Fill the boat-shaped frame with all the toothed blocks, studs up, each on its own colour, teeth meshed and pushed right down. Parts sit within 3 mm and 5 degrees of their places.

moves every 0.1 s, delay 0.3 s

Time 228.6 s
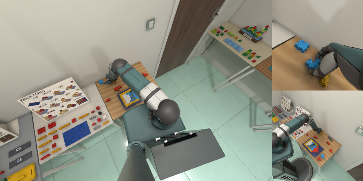C564 R423740397484598492453499588045t515517624i521577626m504577625e477612345

R498499499506487493500t501500500m500499500
R498499498508483490500t500501500
R498499498509483490500
R499500499506489494500
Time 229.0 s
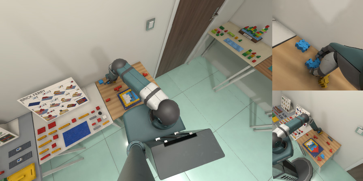C564 R423740397490599496445498584043t515518624i521576626m504576626e476612344

hold
hold
R500500499500500500500
Rt500497500i500502500m500503500
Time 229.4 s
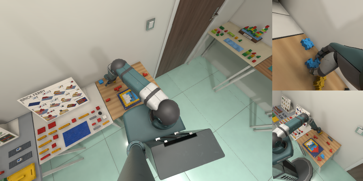C564 R423740397499600503432497573043t515518624i521576626m504576626e476612344

R500499500
Rm500502500
Rt500499500
hold
hold
